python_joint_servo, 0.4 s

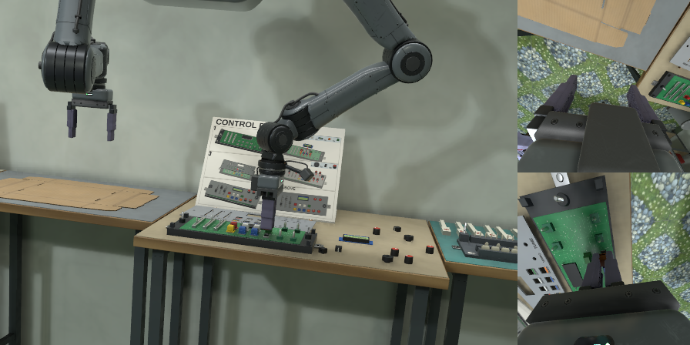R joints 24 49 -101 111 -28 -57 39, 110 -192 56, 0 0 -100, -99 13 0, 11. L joints -30 -5 10 130 5 -100 -16, 253 300 215, 0 0 -100, 0 -100 0, 94. Torso joints 656. Base. Camera -1247 -235 401, 99 5 -16, 7 -99 8
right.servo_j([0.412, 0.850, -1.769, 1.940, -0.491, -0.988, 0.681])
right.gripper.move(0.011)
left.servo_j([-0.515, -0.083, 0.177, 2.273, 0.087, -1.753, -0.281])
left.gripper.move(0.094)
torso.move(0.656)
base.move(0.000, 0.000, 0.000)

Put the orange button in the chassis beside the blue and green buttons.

right.servo_j([0.407, 0.829, -1.785, 1.884, -0.443, -0.960, 0.644])
right.gripper.move(0.000)
